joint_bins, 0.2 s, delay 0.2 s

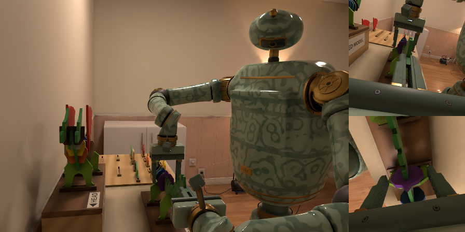R joints 87 28 -97 108 -132 98 -29, 421 -87 107, 0 0 -100, 99 -17 0, 70. L joints 37 35 -35 73 -75 101 -126, 462 144 160, -17 -98 1, -98 17 0, 6. Torso joints 330. Base. Camera 745 693 428, -40 -91 -12, -92 40 4

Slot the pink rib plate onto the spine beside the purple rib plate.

133 143 133 136 130 135 142 162 128 128 128 128 128 128 128 0 128 128 128 128
